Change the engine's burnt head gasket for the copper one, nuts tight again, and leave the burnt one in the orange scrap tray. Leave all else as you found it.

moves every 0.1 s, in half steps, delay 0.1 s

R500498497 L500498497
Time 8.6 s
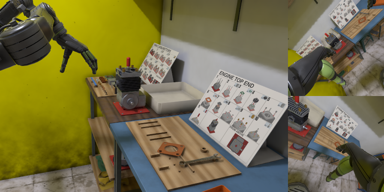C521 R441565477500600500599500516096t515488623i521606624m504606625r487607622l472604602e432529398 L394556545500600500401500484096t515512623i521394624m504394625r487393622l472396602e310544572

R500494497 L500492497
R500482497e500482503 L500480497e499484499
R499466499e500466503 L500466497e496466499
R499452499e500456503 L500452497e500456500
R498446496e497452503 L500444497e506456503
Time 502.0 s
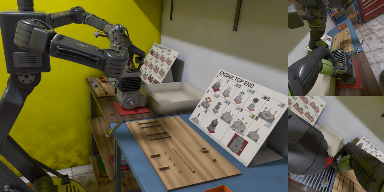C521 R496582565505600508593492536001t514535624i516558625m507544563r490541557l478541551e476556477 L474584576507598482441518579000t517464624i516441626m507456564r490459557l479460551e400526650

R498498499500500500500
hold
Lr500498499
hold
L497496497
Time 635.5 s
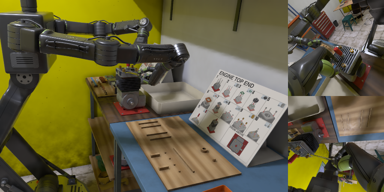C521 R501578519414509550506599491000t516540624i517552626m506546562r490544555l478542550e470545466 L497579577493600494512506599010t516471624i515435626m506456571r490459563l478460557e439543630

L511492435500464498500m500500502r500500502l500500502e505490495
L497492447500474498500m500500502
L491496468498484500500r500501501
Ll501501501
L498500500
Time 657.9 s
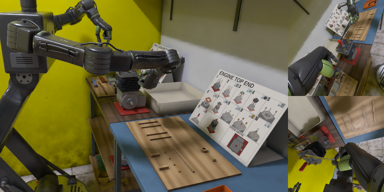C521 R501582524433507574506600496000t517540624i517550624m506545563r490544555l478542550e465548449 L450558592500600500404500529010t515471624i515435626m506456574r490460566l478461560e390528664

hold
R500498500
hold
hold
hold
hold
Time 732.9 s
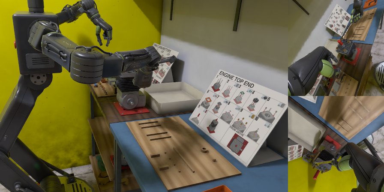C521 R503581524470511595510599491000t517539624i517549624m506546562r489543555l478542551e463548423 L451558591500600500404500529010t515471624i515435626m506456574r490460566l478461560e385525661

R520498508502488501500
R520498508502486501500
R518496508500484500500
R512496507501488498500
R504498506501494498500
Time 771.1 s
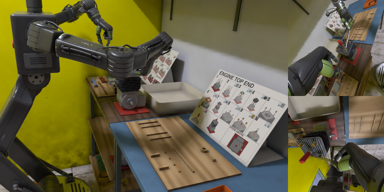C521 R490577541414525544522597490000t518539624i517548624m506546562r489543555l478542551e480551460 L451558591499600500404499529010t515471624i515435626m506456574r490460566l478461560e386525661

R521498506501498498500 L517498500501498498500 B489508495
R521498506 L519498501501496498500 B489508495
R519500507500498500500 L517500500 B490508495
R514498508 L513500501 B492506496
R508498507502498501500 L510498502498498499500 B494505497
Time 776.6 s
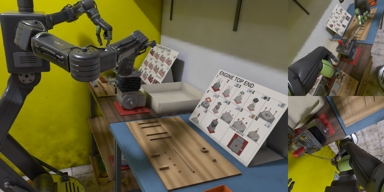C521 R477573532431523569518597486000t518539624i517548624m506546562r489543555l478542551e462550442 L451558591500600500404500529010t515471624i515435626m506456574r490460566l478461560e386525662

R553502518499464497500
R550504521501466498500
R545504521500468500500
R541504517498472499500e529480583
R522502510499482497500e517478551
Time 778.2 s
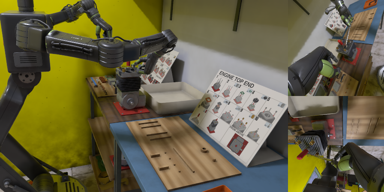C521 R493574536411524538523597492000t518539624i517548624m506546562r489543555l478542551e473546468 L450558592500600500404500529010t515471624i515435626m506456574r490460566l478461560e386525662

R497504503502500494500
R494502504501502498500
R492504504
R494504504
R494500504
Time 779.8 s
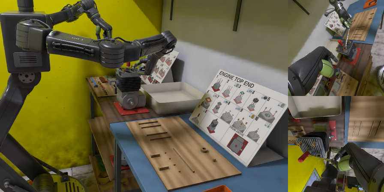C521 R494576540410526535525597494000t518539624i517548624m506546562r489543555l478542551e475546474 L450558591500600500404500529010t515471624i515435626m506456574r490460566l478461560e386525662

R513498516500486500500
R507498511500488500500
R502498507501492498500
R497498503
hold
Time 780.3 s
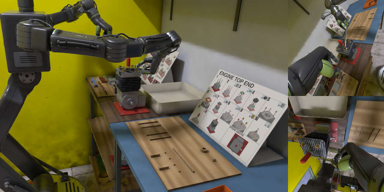C521 R497576543407526525526596497000t518539624i517548624m506546562r489543555l478542551e476544484 L450558592500600500404500529010t515471624i515435626m506456574r490460566l478461560e386525662

R496498500
hold
hold
hold
R493496502502498501500
R490496503
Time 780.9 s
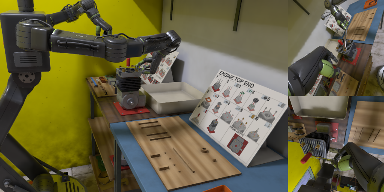C521 R497576544407526525526596498000t518539624i517548624m506546562r489543555l478542551e476544484 L450558592500600500404500529010t515471624i515435626m506456574r490460566l478461560e386525662

R490498503500498500500
R490498503e501492503
Re500488500
R493496502
hold
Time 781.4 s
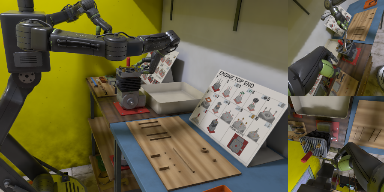C521 R496576544406526524526596498000t518539624i517548624m506546562r489543555l478542551e476543483 L451558591500600500404500529010t515471624i515435626m506456574r490460566l478461560e386525662

hold
hold
R488498498500506500500
R479496492500514500500
R471496487502520501500
R464498482502524501500
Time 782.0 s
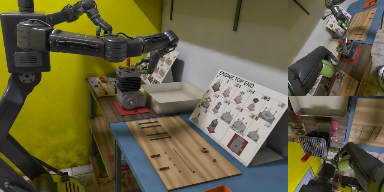C521 R494576543408526530526596495000t518539624i517548624m506546562r489543555l478542551e475544474 L451558591500600500404500529010t515471624i515435626m506456574r490460566l478461560e386525662

R456498481500528500500
R448498480500530500500e474508414 L496498500
R442498483500530500500e469502416
R439498486499530502500
R440498490499530502500
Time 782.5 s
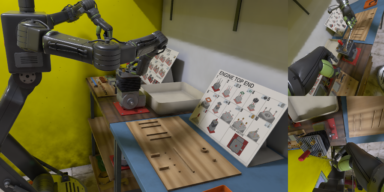C521 R484576539421526555524596489000t518539624i517548624m506546562r489543555l478542551e468546451 L451558591500600500404500529010t515471624i515435626m506456574r490460566l478461560e386525662

R441500493502530501500
R439500497502530501500
R438500500502530501500
R428506503503526503500t503541475
R417510505505522504500
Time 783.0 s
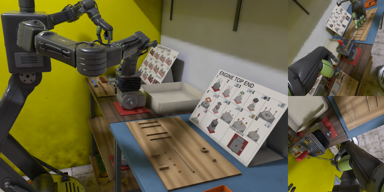C521 R477576537443525578520597483000t520538624i518547623m506546562r489543555l478542551e458545435 L452558591499600500404499529010t515471624i515435626m506456574r490460566l478461560e386525662

R407510508507516505500
R487490501498494499500 L482494502 B500500500
hold
hold
hold
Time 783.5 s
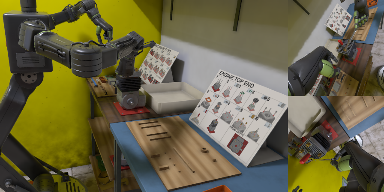C521 R477575537451525583520596483000t521538624i518548624m506546562r489543555l478542551e456545434 L450558592500600500404500529010t515471624i515435626m506456574r490460566l478461560e385524662

hold
R482502502
R482500502t502541475i508466475
R484498503t502540475i508467475
R487500501
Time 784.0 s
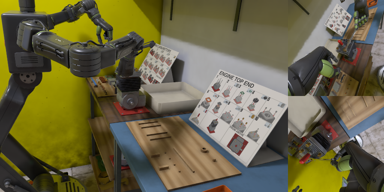C521 R477576537450525583520597483000t520538624i518547623m506546562r489543555l478542551e457545434 L451558591500600500404500529010t515471624i515435626m506456574r490460566l478461560e386525662

R489500502i508468476
Rt502539475
R491498501i508469476
R493498502t502538476
R495498502t502537476
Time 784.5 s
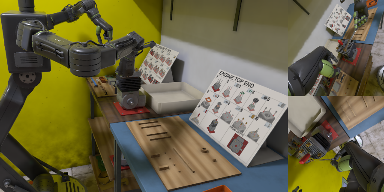C521 R477576537449525583520597483000t520538623i517548623m506546562r489543555l478542551e457546435 L451558591500600500404500529010t515471624i515435626m506456574r490460566l478461560e386525662

R495498502502498501500t502538476i508468477
R501498503502494501500t502538477
R509498505502490501500t502539477
R513496505502488501500i508467477
R513496505502490501500
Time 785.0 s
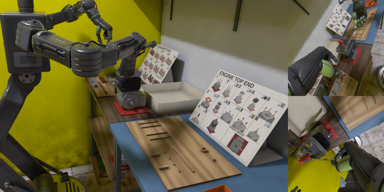C521 R479576537445525579521596484000t520538623i517548623m506546562r489543555l478542551e460546438 L451558591500600500404500529010t515471624i515435626m506456574r490460566l478461560e386525662

R509496503
R506496500500498500500i508466476
R507496494501498498500t501539478
R510496485503498499500
R519490477504496501500
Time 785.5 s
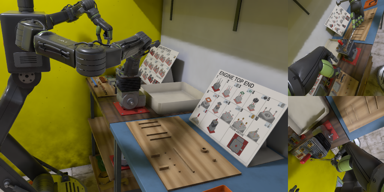C521 R481576537441525576522596485000t520539623i517548623m506546562r489543555l478542551e461547440 L451558592500600500404500529010t515471624i515435626m506456574r490460566l478461560e386525662

R528486472505492504500
R533484463507488505500
R535482458507486503500
R539484463507484503500
R548488475505482504500
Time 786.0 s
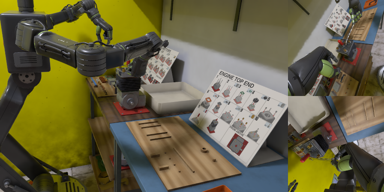C521 R490572528433520571521598492000t520539623i517548623m506546562r489543555l478542551e463547442 L451558591500600500404500529010t515471624i515435626m506456574r490460566l478461560e386525662

R557494491503482503500
R561498503504482501500i508464475
R559502509504484501500
R550500508502486501500
R526498505500492500500
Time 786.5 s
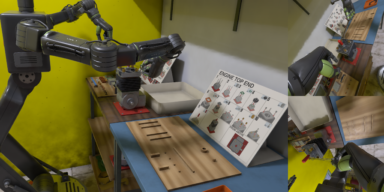C521 R506572526421515560519598500000t520539623i517548623m506546562r489543555l478542551e472545463 L451558592500600500404500529010t515471624i515435626m506456574r490460566l478461560e386525662

R506496502
R496498499
hold
hold
hold
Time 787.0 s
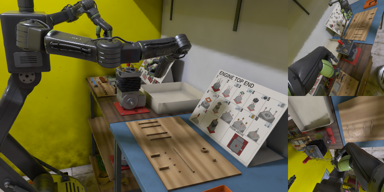C521 R508571526420516558519598500000t520539623i517548623m506546562r489543555l478542551e473545464 L451558591500600500404500529010t515471624i515435626m506456574r490460566l478461560e386525662

R496498499 L500500500 B500499502
R496498494500502500500 L499498497500502500500 B500499504
R495498490 L500498494 B500498506
R493498489502502501500 L500498494500504500500 B500498507
R492496486502504501500e496496483 L502498494500504500500 B501497509
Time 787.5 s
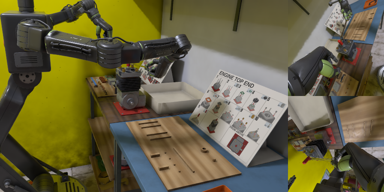C521 R508572527420516557519598500000t520539623i517548623m506546562r489543555l478542551e474545463 L451558591500600500404500529010t515471624i515435626m506456574r490460566l478461560e385525661

R491498484500506500500 L503498493500504500500 B501497510
R491498484 L503498493500504500500 B501497511
R492498482500504500500 L504498491500506500500 B501496513
R491496479500506500500 L504498491500506500500 B501495515
R489496476500506500500 L507498490500506500500 B501495516
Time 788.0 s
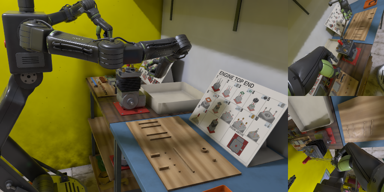C521 R508572527420516558519598500000t520539623i517548623m506546562r489543555l478542551e476545459 L451558591499600500404499529010t515471624i515435626m506456574r490460566l478461560e383525659

R488496473502506501500 L505498489501506498500 B501495516
R489498475502508501500 L505498489501508498500 B501495517
R488498474500508500500 L505498489498508499500 B501494519
R487496471500508500500 L508498488498508499500 B501494520
R489496469500508500500 L508498488500508500500 B501494521
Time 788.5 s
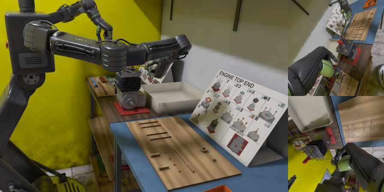C521 R508572526420515558518598500000t520539623i517548623m506546562r489543555l478542551e479546454 L451558591500600500404500529010t515471624i515435626m506456574r490460566l478461560e379525656

R487498468500508500500 L508498486500508500500 B501494521
R485498469500508500500 L508498486500508500500 B501493522
R487498467500510500500 L508498486500510500500 B501493523
R487496464501510498500 L508498486500510500500 B502493524
R486496465501510498500 L507498485500510500500 B502492524
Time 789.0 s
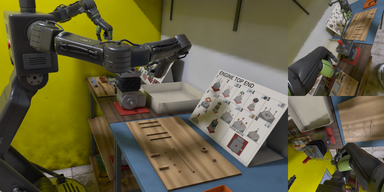C521 R508572526420515558519598500000t520539623i517548623m506546562r489543555l478542551e483545449 L451558591500600500404500529010t515471624i515435626m506456574r490460566l478461560e375525652

R486498467500508500500 L509498487500510500500 B501492524
R486498467500508500500 L509498487500510500500 B501493524
R484496464500510500500 L506498485500508500500 B502493524
R483496465500510500500 L508498486498508499500 B502492524
R485496466500508500500 L508500486498510499500 B501493523
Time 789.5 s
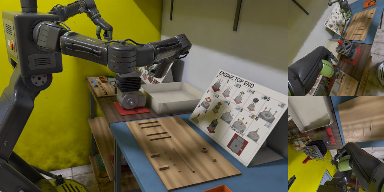C521 R508572526420516558519598500000t520539623i517548623m506546562r489543555l478542551e486544444 L451558591499600500404499529010t515471624i515435626m506456574r490460566l478461560e372526648

R488498467500508500500 L510498485501510498500 B501493523
R485496467500510500500 L506496487501508498500 B501493523
R486496467502510501500 L506498487500510500500 B502493523
R487498467501508501500 L508498485500510500500 B502493522
R487498469500508500500 L508498488500508500500e515494495 B501493521
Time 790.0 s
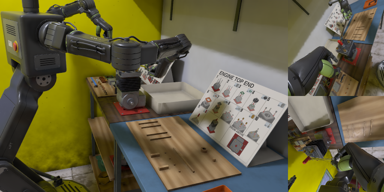C521 R508572526420515558518598500000t520539623i517548623m506546562r489543555l478542551e490541441 L451558591500600501404500530010t515471624i515435626m506456574r490460566l478461560e368526643

R488496472500508500500 L508498488500508500500 B501494521
R487496470500508500500 L504498487500508500500 B501494520
R487496473500506500500 L503498489499508499500 B501494519
R488498476500506500500 L504498490499506499500 B501495517
R489498477501506499500 L506498489500506500500 B501495516
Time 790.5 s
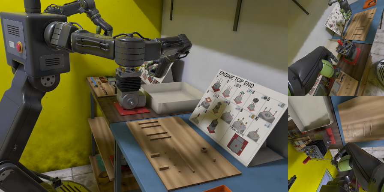C521 R508572526420515558518598500000t520539623i517548623m506546562r489543555l478542551e492537439 L451558591500600500404500529010t515471624i515435626m506456574r490460566l478461560e365526639

R490498477501506499500 L505498490500506500500 B501495515
R490496480500506500500 L503498492500506500500 B501496514
R491496481500506500500 L502498493500506500500 B501496513
R491496484500504500500 L500498494 B500496511
R491498486500502500500t500539478i508463474 L501498494500502500500 B500497510
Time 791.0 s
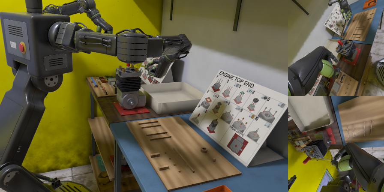C521 R508572526420515558519598500000t520539623i517548623m506546562r489543555l478542551e494534438 L451558591499600500404499529010t515471624i515435626m506456574r490460566l478461560e364526636

R493498488500502500500 L501498494502504499500 B501498508
R495496491500504500500 L499498496 B501498506
R496496495 L500498497 B500498505
R496498495 B500499504
L498498497500502500500
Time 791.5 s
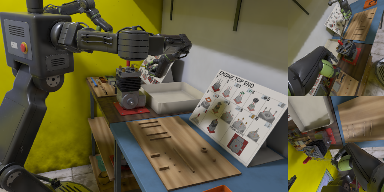C521 R509572527420515558518598500000t520539624i517548624m506546562r489543555l478542551e495533438 L451558591500600501404500529010t515471624i515435626m506456574r490460566l478461560e363526635

R496496498
R494496499
hold
hold
hold
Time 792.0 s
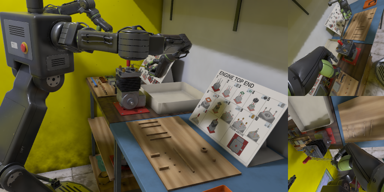C521 R508572526420515558518598500000t520539624i517548624m506546562r489543555l478542551e494533438 L451558591500600501404500529010t515471624i515435626m506456574r490460566l478461560e363526635

R512498516500494500500
R527498535498488501500
R532498544498486501500
R528500546497488500500
R513504546499492498500
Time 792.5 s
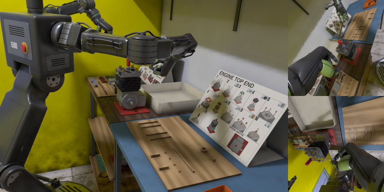C521 R515572535414516549518598500000t520539624i517548624m506546562r489543555l478542551e503539450 L451558591500600501404499529010t515471624i515435626m506456574r490460566l478461560e364526635

R498508542499496498500
R490510539498500497500
R489510534
R490504520
R495500506
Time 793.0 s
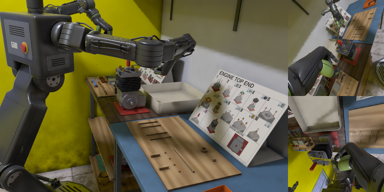C521 R514575544414518548519598498000t520539624i517548624m506546562r489543555l478542551e507542457 L451558591500600501404500529010t515471624i515435626m506456574r490460566l478461560e363526635

hold
hold
hold
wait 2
R486500498501504494500
R478502497501508489500
